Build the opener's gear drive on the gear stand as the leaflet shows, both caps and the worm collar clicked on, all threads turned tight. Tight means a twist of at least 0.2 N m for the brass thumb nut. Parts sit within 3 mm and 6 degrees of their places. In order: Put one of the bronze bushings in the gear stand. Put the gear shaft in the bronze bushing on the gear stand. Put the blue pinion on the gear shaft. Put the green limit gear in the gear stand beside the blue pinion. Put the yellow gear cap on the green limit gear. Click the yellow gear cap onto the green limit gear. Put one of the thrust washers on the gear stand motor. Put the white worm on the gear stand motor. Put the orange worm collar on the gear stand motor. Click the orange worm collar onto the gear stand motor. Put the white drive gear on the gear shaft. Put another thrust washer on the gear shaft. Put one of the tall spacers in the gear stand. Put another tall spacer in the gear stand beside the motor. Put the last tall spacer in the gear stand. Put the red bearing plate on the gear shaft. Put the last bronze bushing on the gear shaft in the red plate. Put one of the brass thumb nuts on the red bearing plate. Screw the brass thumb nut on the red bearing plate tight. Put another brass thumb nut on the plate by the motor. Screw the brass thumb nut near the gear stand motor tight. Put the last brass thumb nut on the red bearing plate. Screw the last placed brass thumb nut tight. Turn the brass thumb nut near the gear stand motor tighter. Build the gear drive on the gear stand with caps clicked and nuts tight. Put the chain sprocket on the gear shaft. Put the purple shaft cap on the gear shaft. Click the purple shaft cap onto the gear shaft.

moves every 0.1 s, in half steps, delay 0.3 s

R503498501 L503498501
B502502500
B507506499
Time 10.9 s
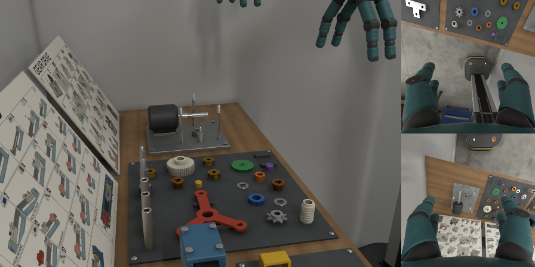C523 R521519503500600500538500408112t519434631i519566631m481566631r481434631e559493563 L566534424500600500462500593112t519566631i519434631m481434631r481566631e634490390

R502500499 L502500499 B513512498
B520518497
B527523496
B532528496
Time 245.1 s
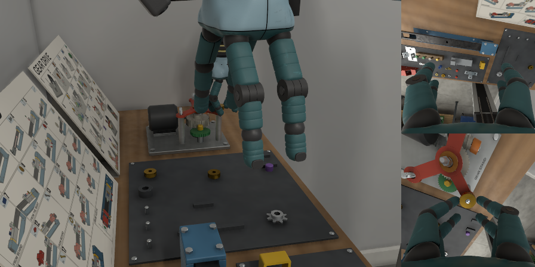C523 R512583485500600500583500556025t518480631i519521631m481520631r481480631e552476525 L508534334500600500470500595112t519566631i519434631m481434631r481566631e573490295

R492498496500564500500t500510496i500483494m500486495r500514495
R488498496500598500500i500484494
R482498498500626500500t500512496i500483494m500491497r500509497
R479498502500644500500m500496499r500504499
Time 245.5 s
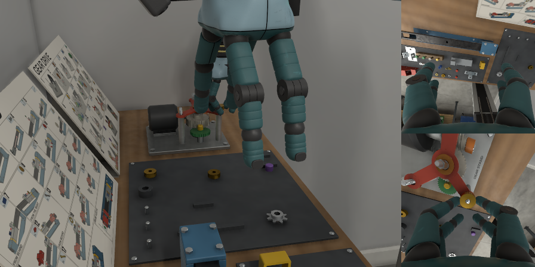C523 R511583484500600500593500538023t518480631i519519631m481512629r481488629e552477525 L508534334500600500470500595112t519566631i519434631m481434631r481566631e573490295

R479498505500650500500t501511497i500485495m500498499r500502499
R481498511500652500500t501509497m500499499r500501499
R484498516501652502500t501508498i500487496m500501500r500499500
R489498519501654502500t500507498i500489496m500503501r500497501
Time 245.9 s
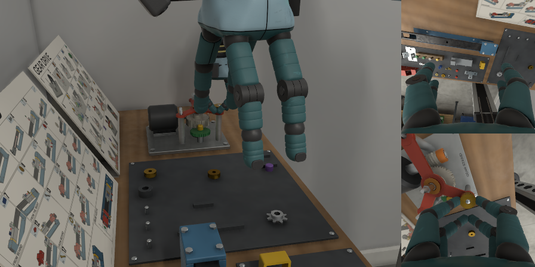C523 R508583484500600500593499462022t518481630i519519631m481507627r481493627e551479524 L508534334500600500470500595112t519566631i519434631m481434631r481566631e573490295

R493498522500654500500i500489497
R498498523500654500500t500506498i500490497m500503501r500497501
R504498524500652500500r500498501
R510498522500652500500
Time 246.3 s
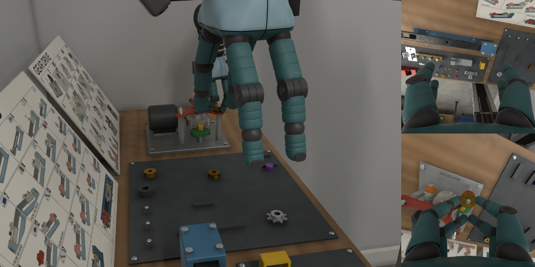C523 R505583487500600500529500404022t519481631i519519631m481509627r481491627e551479524 L508534334500600500470500595112t519566631i519434631m481434631r481566631e573490295

R515498522500652500500t500507498i500488496m500499500r500501500
R520498518500654500500t500508498i500487496m500498500r500502500
R522498514500654500500r500503499
R526498509500654500500r500502500
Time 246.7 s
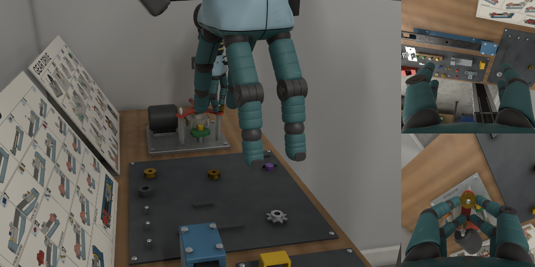C523 R506583491500600500444500417023t518481631i519520631m481510628r481490628e552476525 L508534334500600500470500595112t519566631i519434631m481434631r481566631e573490295

R527498504500652500500t500506498i500489496m500501500r500499500
R528498498500652500500t500505499i500491497m500503501r500497501
R527500494500652500500t500504499i500493498m500505502r500495502
R524500489500654500500t500503499i500494498m500505501r500495501
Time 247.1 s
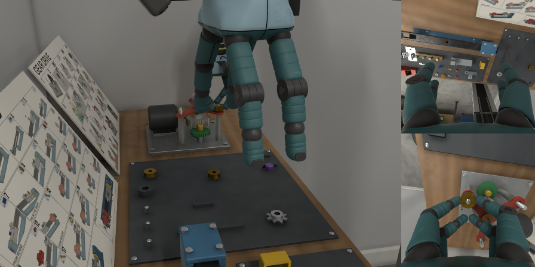C523 R509583493500600500400500491022t518481631i519520631m481508628r481492628e553473525 L508534334500600500470500595112t519566631i519434631m481434631r481566631e573490295

R520498484500654500500m500504501r500496501
R518498480500654500500
R513498477498654501500t500506498i500490497m500498499r500502499
R508500476498654501500t500509497i500485495m500492497r500507497
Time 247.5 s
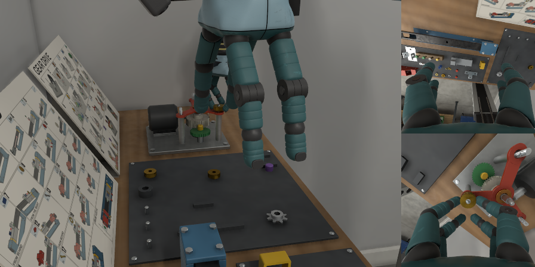C523 R513583492500600500430500572023t518480631i519520631m481513629r481487629e553472525 L508534334500600500470500595112t519566631i519434631m481434631r481566631e573490295

R503500476500646500500t500511496i500483494m500490496r500510496
R502498482500604500500i500483494m500491497
R500498490500556500500m500496499r500504499
Rt501509497i500486495m500499500r500501500
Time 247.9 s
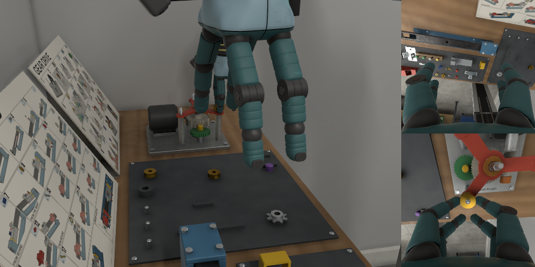C523 R514583488500600500511500599022t518481631i519519631m481508627r481491627e553473525 L508534334500600500470500595112t519566631i519434631m481434631r481566631e573490295

Rt501508498i500487496m500501501r500499501
Rt500507498i500489496m500503501r500498501
Rt500506499i500490497m500503501r500497501
R503498501500492500500t500503499i500495498m500501500r500499500
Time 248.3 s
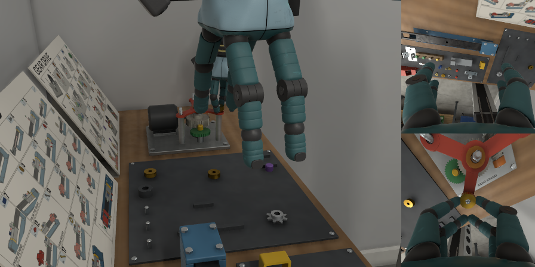C523 R514583487500600500535500594022t519481631i519519631m481507627r481493627e553474525 L508534334500600500470500595112t519566631i519434631m481434631r481566631e573490295

R504498502500478500500t500501500i500499500m500498500r500501500
R503498508500446500500t500498500i500502500m500500499r500499500
R503498515500408500500t500496500i500504500m500503500r500497500
R501500519500378500500
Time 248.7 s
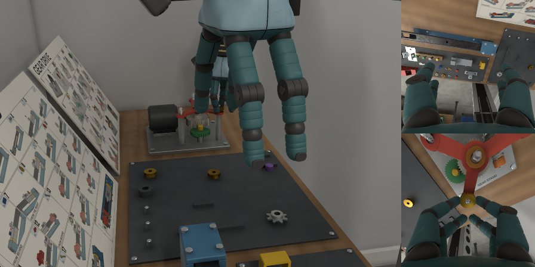C523 R514583487500600500530500595024t519480631i519520631m481509628r481491628e553474525 L508534334500600500470500595112t519566631i519434631m481434631r481566631e573490295

R497500521500362500500
R495498521500356500500t500501500i500501500m500508502r500493502
R491498518500354500500t500501500m500510502r500491502
R486498515500354500500m500510503r500491503
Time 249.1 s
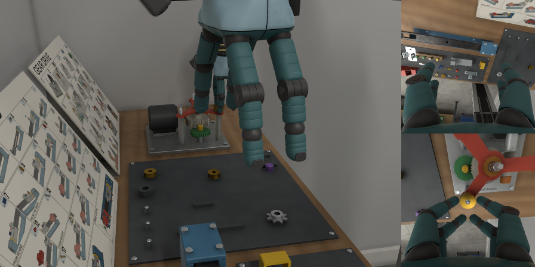C523 R514583490500600500470500595031t519476631i519523631m481511628r481488628e553473525 L508534334500600500470500595112t519566631i519434631m481434631r481566631e573490295

R483498511500354500500r500493502
R480498506500354500500m500504501
R479498502500352500500
R478498496500352500500
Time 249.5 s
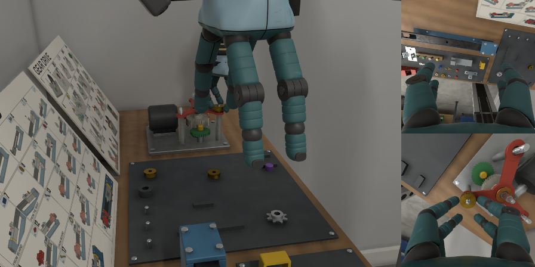C523 R511583493500600500409500541030t519477631i519524631m481521630r481480630e553472525 L508534334500600500470500595112t519566631i519434631m481434631r481566631e573490295

R480498492499352503500r500499500
R484498487499354503500
R486498483500354500500
R489500481500354500500
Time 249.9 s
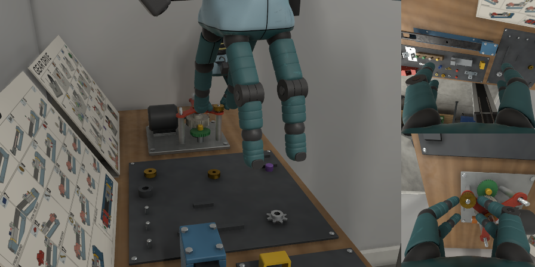C523 R508583493500600500409500458030t519477631i519524631m481522631r481478631e552474525 L508534334500600500470500595112t519566631i519434631m481434631r481566631e573490295

R493498478501354502500
R498498475501352502500
R503498476501352502500
R508498476500354500500
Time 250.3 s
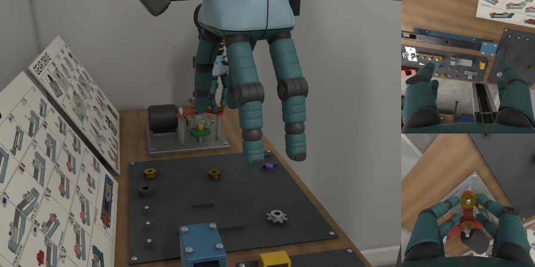C523 R505583490500600500472500404030t519477631i519524631m481523631r481477631e552478525 L508534334500600500470500595112t519566631i519434631m481434631r481566631e573490295

R514498478500354500500
R518498480500354500500
R522498485500354500500
R524500489501354502500
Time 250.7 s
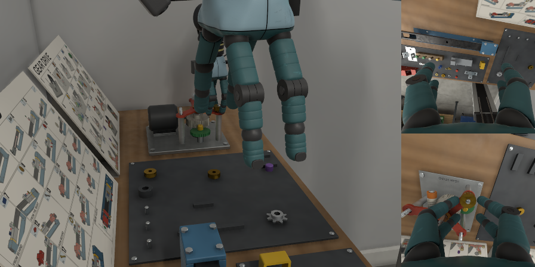C523 R506583486500600500554500416030t519477631i519524631m481523631r481477631e551479524 L508534334500600500470500595112t519566631i519434631m481434631r481566631e573490295

R524500493501354502500
R525500498500354500500
R524498503500354500500
R522498504500378500500
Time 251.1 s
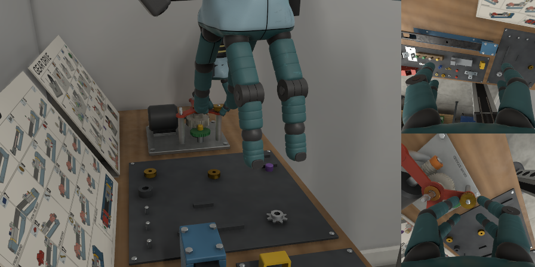C523 R509583484500600500599500485030t519477631i519524631m481523631r481477631e551478524 L508534334500600500470500595112t519566631i519434631m481434631r481566631e573490295

R515498504500424500500
hold
hold
hold
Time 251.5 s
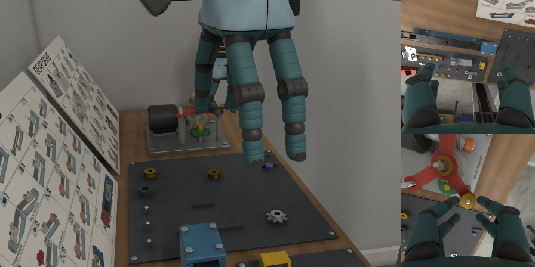C523 R512583485500600500583500555030t519477631i519524631m481523631r481477631e552476525 L508534334500600500470500595112t519566631i519434631m481434631r481566631e573490295

hold
Rt500505500i500495500m500496500r500505500
R502498499500504500500
R501498497500510500500t500504500i500495500
R501498497500520500500t500502499i500496499m500497499r500503499
R498498497501542502500t500506497i500490496m500492497r500508497
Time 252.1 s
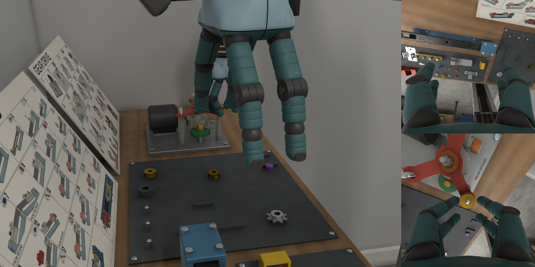C523 R512583485500600500582500557027t519479631i519522631m481521631r481479631e552476525 L508534334500600500470500595112t519566631i519434631m481434631r481566631e573490295

R492498496501566502500t500510496i500484494m500487495r500513495
R488498496500598500500i500485494
R482498498500624500500t500511497i500484495m500490497r500509497
R479498502500642500500i500484494
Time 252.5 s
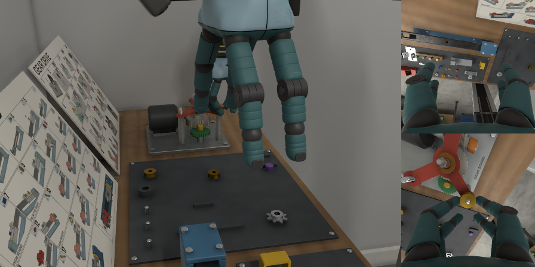C523 R512583484500600500590500543023t518480631i519519631m481516629r481485629e552477525 L508534334500600500470500595112t519566631i519434631m481434631r481566631e573490295

R480498506500650500500m500497499
R481498511500654500500i500485495m500499500r500502500
R484498516500654500500t500508497i500487495m500501500r500499500
R489498519500654500500t500507498i500489497m500503501r500498501
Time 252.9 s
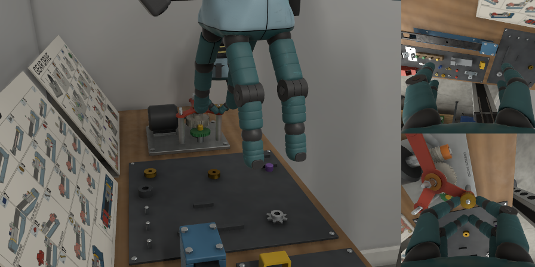C523 R508583484500600500597500474022t518481631i519519631m481507627r481493627e551479524 L508534334500600500470500595112t519566631i519434631m481434631r481566631e573490295

R493498522500652500500t500506498i500490497m500504501r500497501
R498498523500652500500i500491497r500497501
R503498522500652500500
R510498522500654500500i500489496m500500501r500499500
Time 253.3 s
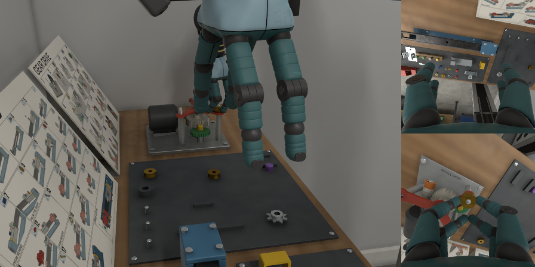C523 R505583487500600500540500409022t518481631i519520631m481508627r481492627e551479524 L508534334500600500470500595112t519566631i519434631m481434631r481566631e573490295

R513498520500654500500t501508498i500487496m500498500r500502499
R518498517500654500500t501509497i500485495m500496498r500504498
R522498514500652500500m500496498e508490504
R526498509500652500500t500508498i499487496m500498500r500501500
